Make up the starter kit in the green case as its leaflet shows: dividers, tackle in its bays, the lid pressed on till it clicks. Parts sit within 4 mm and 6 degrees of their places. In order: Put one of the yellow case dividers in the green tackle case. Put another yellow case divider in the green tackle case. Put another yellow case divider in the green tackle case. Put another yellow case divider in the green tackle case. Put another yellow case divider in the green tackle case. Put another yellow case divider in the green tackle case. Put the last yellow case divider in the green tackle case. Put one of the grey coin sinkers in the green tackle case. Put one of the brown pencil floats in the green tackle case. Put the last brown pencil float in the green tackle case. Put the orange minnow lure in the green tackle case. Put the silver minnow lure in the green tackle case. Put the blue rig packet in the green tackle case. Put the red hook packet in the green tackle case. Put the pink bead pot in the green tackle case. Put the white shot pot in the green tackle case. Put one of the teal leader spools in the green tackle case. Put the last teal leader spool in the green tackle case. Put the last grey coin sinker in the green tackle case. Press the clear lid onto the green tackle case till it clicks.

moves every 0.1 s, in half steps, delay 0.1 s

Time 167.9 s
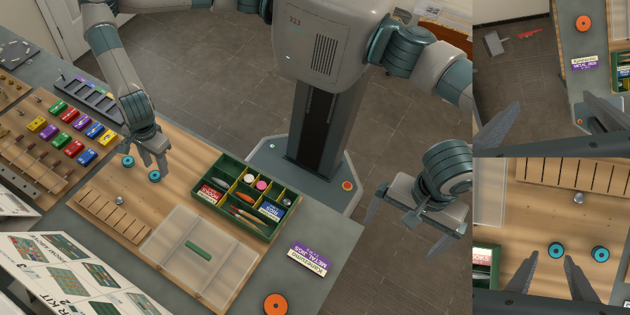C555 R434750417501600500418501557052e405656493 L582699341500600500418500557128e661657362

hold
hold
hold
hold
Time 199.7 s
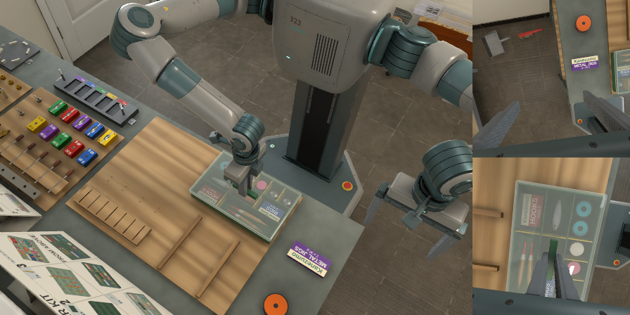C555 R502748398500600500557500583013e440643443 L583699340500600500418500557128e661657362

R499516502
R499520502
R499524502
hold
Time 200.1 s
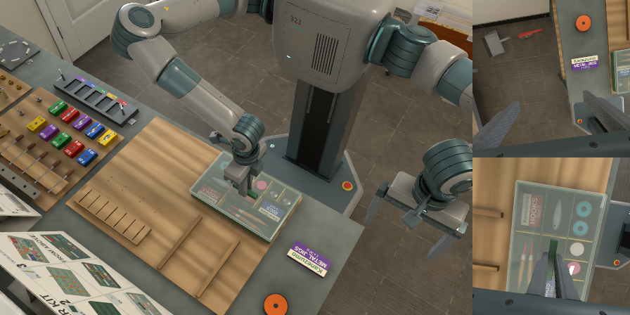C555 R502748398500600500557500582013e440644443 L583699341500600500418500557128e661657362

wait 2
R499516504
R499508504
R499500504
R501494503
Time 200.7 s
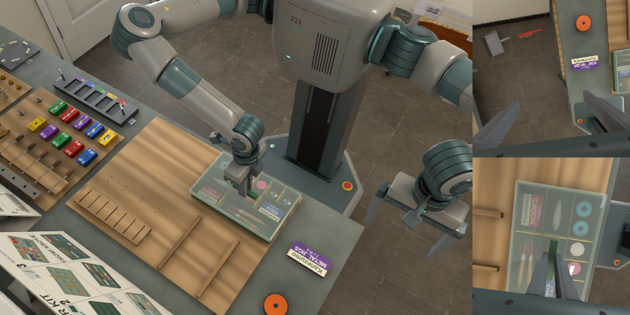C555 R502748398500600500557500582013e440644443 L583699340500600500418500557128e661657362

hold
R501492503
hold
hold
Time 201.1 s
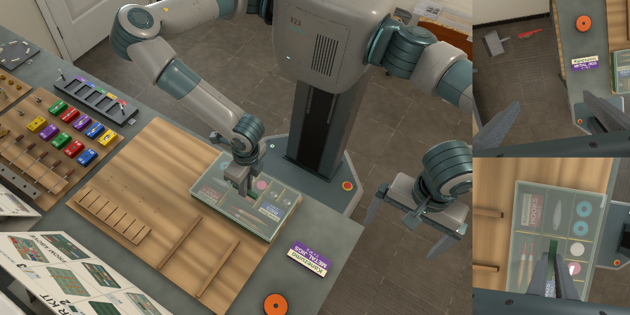C555 R502748398499600501556500583013e440644443 L583699340500600500418500557128e661657362

R501498503
hold
hold
hold
R501498503500500500517
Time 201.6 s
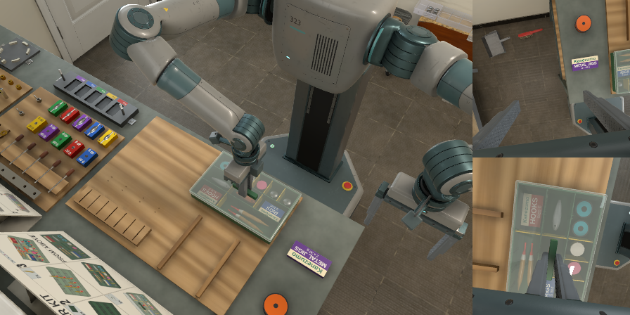C555 R502748398500600500556500583013e440644443 L583699340500600500418500557128e661657362

hold
hold
hold
R498498503
R498482503
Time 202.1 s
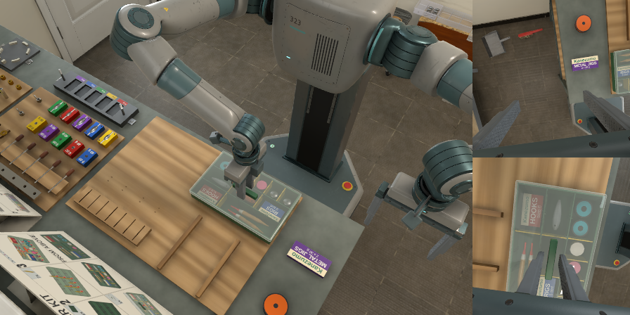C555 R502748398500600501556500583030e440644443 L583699340500600500418500557128e661657362

R498458503
R487438516
R469428532
R448428552
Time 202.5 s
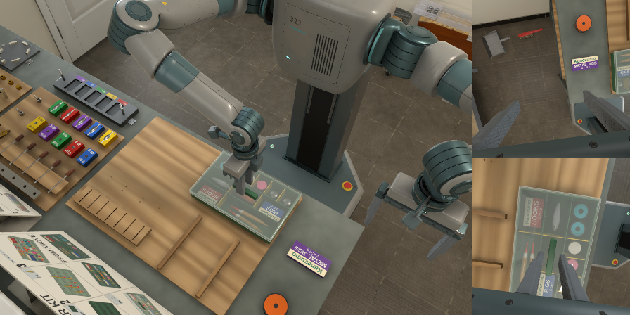C555 R499739401500600500556500583030e438639447 L583699340500600500418500557128e661657362

R433432568500500500540
R422438577500500500540e435458596
R418442582500500500540e434464605
R416446583500500500540e435470611
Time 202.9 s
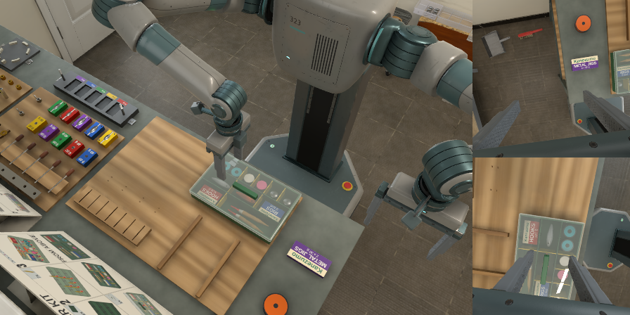C555 R488730411500600500556501583088e427631462 L582699341500600500418500557128e661657362

R414448585501500498540e439478616
R413452586
R412456588
R412460588502500501500
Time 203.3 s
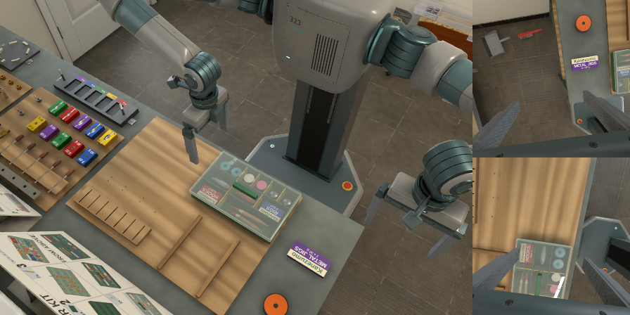C555 R472721427501600499556500583128e417628483 L583699340500600500418500557128e661657362

R411466590e456504630
R421478579e465510614
R438494564e473516588
R459504543e483518551
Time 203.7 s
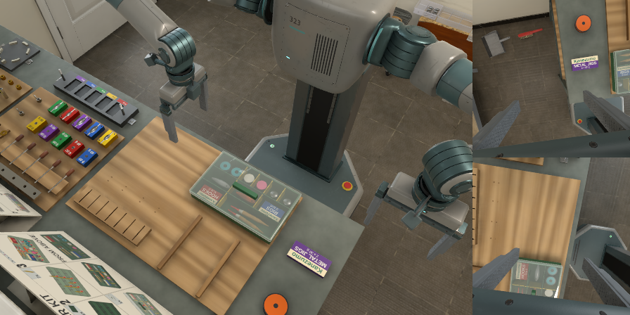C555 R460718439500600500556500583128e410629503 L582699341500600500418500557128e661657362

Re492510523
hold
hold
hold
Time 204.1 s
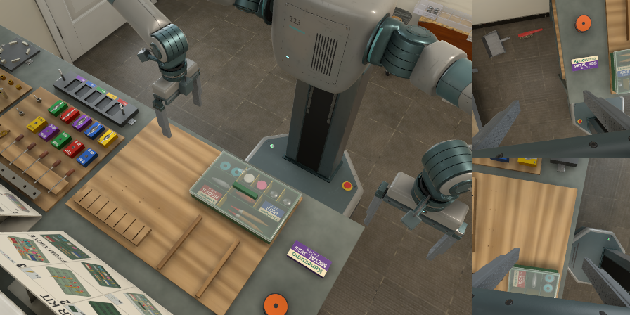C555 R458718440500600500556500583128e409631507 L582699340500600500418500557128e661657362

hold
hold
hold
hold
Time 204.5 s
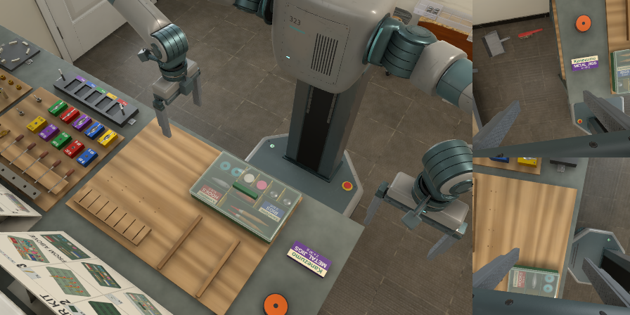C555 R458718440500600500556500583128e409631507 L582699340500600500418500557128e661657362

hold
hold
hold
hold
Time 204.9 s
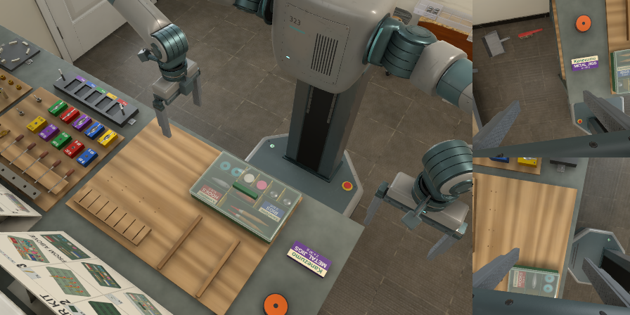C555 R458718440500600500556500583128e409631507 L582699340500600500418500557128e661657362

done
